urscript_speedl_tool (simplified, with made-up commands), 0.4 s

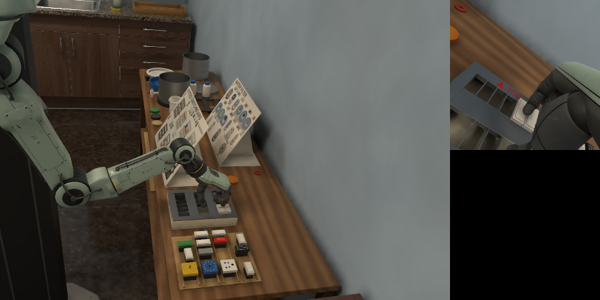R 61 856 1125, 3 100 1, 98 -3 21, 32, tips 20 20 148, 19 90 149, 8 52 89, -13 48 79. Base. Camera 927, 6 49 87, 99 -12 0

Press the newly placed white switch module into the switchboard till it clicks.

speedl(in_tool([-0.003, 0.001, -0.052, 0.00, 0.00, 0.00]), a=5)
rq_move(204)
set_thumb([0.000, 0.022, 0.000])
set_index([0.002, -0.027, -0.002])
set_middle([0.000, 0.000, 0.000])
set_ring([0.000, 0.000, 0.000])
set_base([0.000, 0.000, 0.000])
